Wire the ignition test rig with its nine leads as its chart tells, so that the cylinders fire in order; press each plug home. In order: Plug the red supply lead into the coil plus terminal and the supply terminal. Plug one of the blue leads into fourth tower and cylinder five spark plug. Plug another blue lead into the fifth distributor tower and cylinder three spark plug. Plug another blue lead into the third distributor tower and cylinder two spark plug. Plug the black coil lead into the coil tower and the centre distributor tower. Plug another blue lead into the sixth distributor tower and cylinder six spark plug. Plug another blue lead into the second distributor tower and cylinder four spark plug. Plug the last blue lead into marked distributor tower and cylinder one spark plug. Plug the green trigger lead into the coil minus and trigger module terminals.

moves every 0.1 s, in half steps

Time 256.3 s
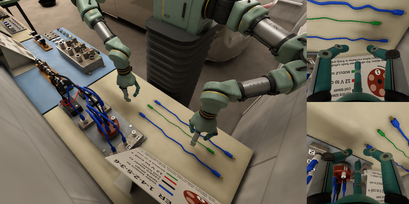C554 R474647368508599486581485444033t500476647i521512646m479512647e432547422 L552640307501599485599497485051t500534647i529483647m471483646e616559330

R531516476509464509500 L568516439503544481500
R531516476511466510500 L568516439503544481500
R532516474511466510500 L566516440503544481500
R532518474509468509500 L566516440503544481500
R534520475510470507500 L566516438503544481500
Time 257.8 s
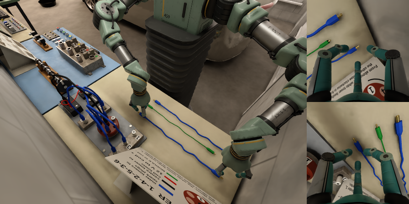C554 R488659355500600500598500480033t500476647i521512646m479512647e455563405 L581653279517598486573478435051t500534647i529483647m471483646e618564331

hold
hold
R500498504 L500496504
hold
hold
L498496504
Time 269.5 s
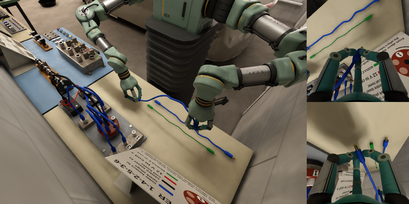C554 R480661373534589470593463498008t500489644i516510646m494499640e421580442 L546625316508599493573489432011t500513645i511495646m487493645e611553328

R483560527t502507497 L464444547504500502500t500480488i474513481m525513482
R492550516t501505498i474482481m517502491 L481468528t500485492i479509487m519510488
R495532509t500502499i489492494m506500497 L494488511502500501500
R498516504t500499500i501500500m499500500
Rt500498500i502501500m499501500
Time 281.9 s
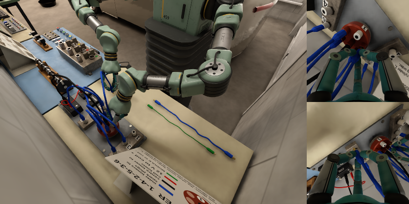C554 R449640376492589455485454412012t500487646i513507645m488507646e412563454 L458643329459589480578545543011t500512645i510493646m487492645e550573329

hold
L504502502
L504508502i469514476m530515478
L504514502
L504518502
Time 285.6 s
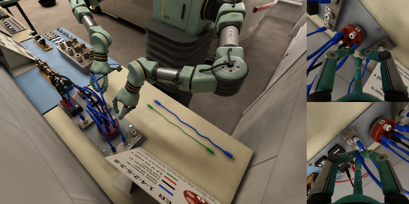C554 R434638371487585450476448418012t500487646i513508646m488507646e411563459 L469634335459589480578546543020t500517645i516491646m484491646e557569326

R428496460487514502500 L586464556498508499500t500503501i502499500
R445504453490512502500 L583478548498516499500t500502501i502499501m499499501
R463510449493510501500e513512462 L580488537498524499500
R481516445i480488487m521487485e518518453 L573496520500534500500t500501500
R496520444497504501500e522518446 L568502508500540500500t500501500
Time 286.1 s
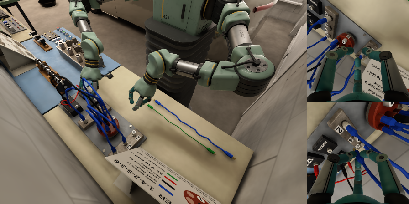C554 R424640361482582446471443423012t500487646i513507646m488507646e412566456 L485631343457589485584546530025t500520646i518490647m483490647e572566323

R507524447497502501500e523524447 L564504498500546500500
R512526452 L562506494498548499500
R513524462t500517490i479489486m523487484 L562506494498548499500
R511520470t500520489i476487484m525485482 L557506494497546501500
R508514481t500522487i474486481m528484479 L540504496499532502500
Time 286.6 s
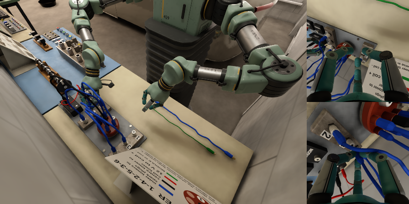C554 R426645352482582445471442424011t500486646i513506645m488506646e416570447 L498633342454589499589546500025t500521646i518490647m483490647e590566323

Rt500523486i473486480m529484478 L522500498
hold
hold
hold
hold
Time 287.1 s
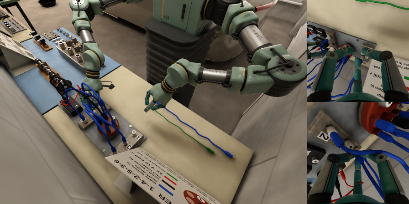C554 R426646351482582445470442424011t500487646i513506645m488506646e417571446 L499633342454589501589546497025t500521646i518490647m483490647e593566324

hold
R503500504501502503500
R503504504503502504500
R503508504
R501510503502500501500
R501512503
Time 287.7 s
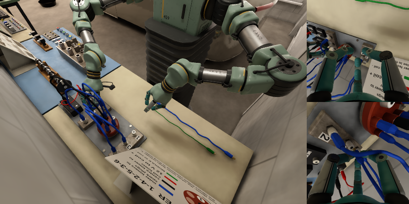C554 R426647351481582446471443423011t500487646i513506645m488506646e417572445 L499633342454589501589546497025t500521646i518490647m483490647e593566324

R501512503
R501514503
R501514503
hold
hold
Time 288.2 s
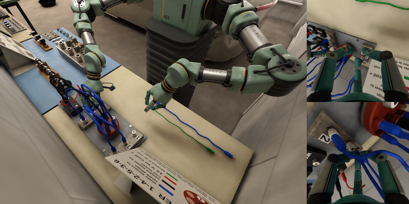C554 R426648351481582446471442424011t500488645i512507645m488507646e417573445 L499632342454589501589546497025t500521646i518490647m483490647e593566324

hold
hold
R501504503
R501496503
R501492503
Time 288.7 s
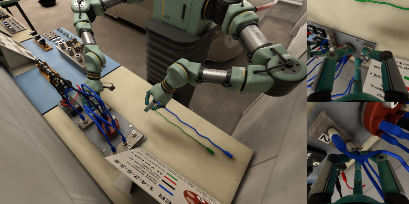C554 R426648351481582446470443424011t500488645i512507645m488507646e417573445 L499633342454589501589546497025t500521646i518490647m483490647e593566323

R501488503
R502488505
R501490507
R501496507
R500502504
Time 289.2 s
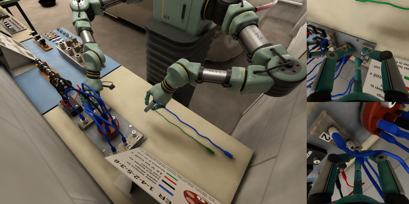C554 R426647352481582446471443423011t500488645i512507645m488507646e417572446 L499633342454589501589546497025t500521646i518490647m483490647e593566324

R501508503 L501498503
R501512503
R501514503
R501512503
R503510504
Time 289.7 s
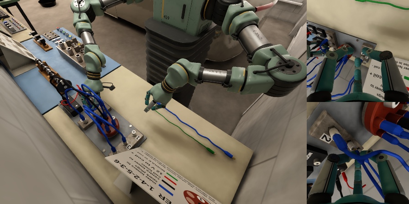C554 R426649352481582446470443423011t500488645i512507645m488507646e417573446 L499633342454589501589546497025t500521646i518490647m483490647e593566324

hold
hold
hold
R499508506
R497506510
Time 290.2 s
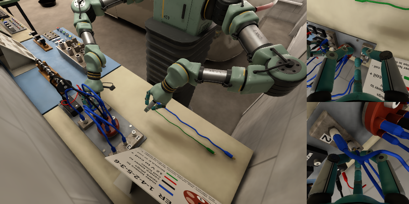C554 R426649352481582446470443424011t500488645i512507645m488507646e417574446 L499633342454589501589546497025t500521646i518490647m483490647e593566324

R495506504
R495502497
R501502494
R505502494
R510502498
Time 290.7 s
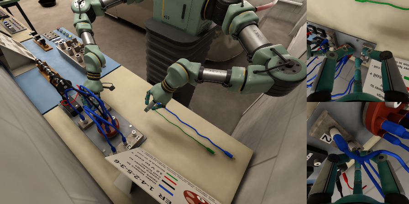C554 R426649352481582446470443423011t500488645i512507645m488507646e417574446 L499633342454589501589546497025t500521646i518490647m483490647e593566324

R509502505
R504502509
R497502510
R497502505
R500502500
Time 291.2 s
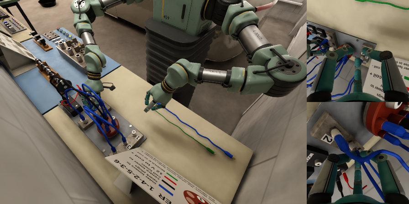C554 R426649352481582446470443423011t500488645i512507645m488507646e417574447 L499633342454589501589546497025t500521646i518490647m483490647e593566324

hold
hold
hold
R502508501i473484479m530483476
R502514501
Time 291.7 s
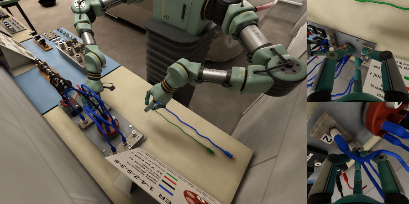C554 R426650352481582446470443423011t500488645i512507645m488507646e417574446 L499633342454589501589546497025t500521646i518490647m483490647e593566324

R502520501
R502524501
R502526501
R503528504
R503532504e509516491
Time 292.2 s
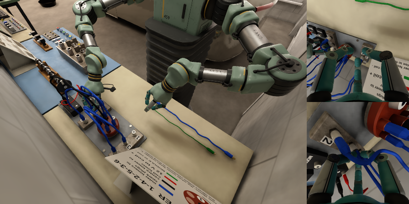C554 R426652352481582445471442424011t500489644i513509645m489509646e418576446 L500632342454589501589546497025t500521646i518490647m483490647e593566324

R503534504e509516491
R501532503
hold
hold
hold
hold
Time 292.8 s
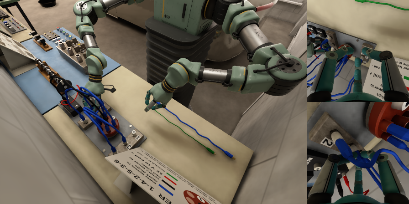C554 R426653352481581445471442424011t500490644i513509645m489510646e418577446 L500633342454589501589546497025t500521646i518490647m483490647e593566324

R503516504 L515500492498504495500t500508500i507496500m492496500
R501506503 L532502485497506492500t500513500i511493500m488493500
R501498503 L549504480497508489500
R501492503 L553506480497510489500
R503492504 L555504481497510489500
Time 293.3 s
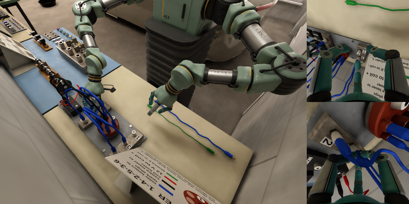C554 R426652352481582446470443423011t500489644i513508645m489509646e418576446 L506634339458591502591542492050t500533646i528483647m472483647e598565324

L554504483497510489500
R503498504 L554502483497508489500
R503504504 L554504483495508488500
Rt500514492i478487486m522485484 L555504481495508488500
R502502505t500501498i493495496m507494495 L553504480496510487500
